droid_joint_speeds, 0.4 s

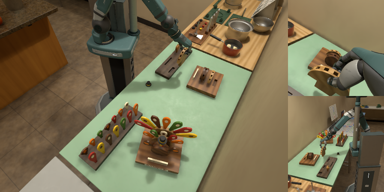R joints -90 19 119 2 27, 31 542 209, -27 10 -96, 36 93 0, 13, tips 15 31 124, 21 60 125, 4 60 126. Torso joints 728. Base. Camera 979 495 920, -59 -14 -80, -24 97 1

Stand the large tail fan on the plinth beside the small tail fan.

[0.01, 0.35, -0.85, 0.50, -0.01, 1.00, 0.000, 0.000, 0.000, 0.000, 0.000, 0.000, 0.000, 0.000, 0.000, 0.000, 0.000, 0.000, 0.000]
